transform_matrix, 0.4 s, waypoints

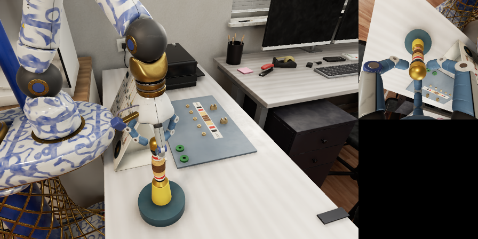R 337 -256 240, 0 0 -100, -4 100 0, 41, tips 0 -29 132, 24 14 133, -25 14 132. Base. Camera 284 -670 607, 21 79 -57, 96 -27 -1
matrix: -0.999 -0.044 0.001 0.337 -0.044 0.999 0.000 -0.256 -0.001 -0.001 -1.000 0.240; gripper: 0.041; thumb: 0.000 -0.029 0.132; index: 0.024 0.014 0.133; middle: -0.025 0.014 0.132
base: 0.000 0.000 0.000

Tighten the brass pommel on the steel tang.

matrix: -0.999 -0.039 0.002 0.337 -0.039 0.999 -0.001 -0.256 -0.002 -0.001 -1.000 0.240; gripper: 0.030; thumb: 0.000 -0.026 0.132; index: 0.018 0.011 0.132; middle: -0.020 0.012 0.132
